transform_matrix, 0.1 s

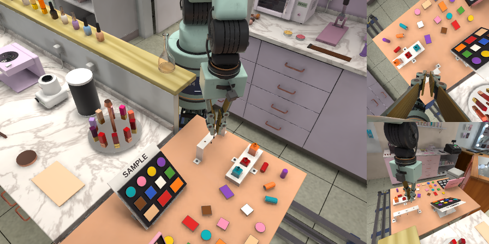R 586 128 166, 1 0 -100, 27 -96 0, 10. Base. Camera 1231 106 854, -68 -9 -72, -15 99 1
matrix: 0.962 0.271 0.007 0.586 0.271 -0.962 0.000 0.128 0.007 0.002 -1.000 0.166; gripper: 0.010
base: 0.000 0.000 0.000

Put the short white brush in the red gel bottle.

matrix: 0.962 0.273 0.000 0.597 0.273 -0.962 0.001 0.180 0.000 -0.001 -1.000 0.168; gripper: 0.009
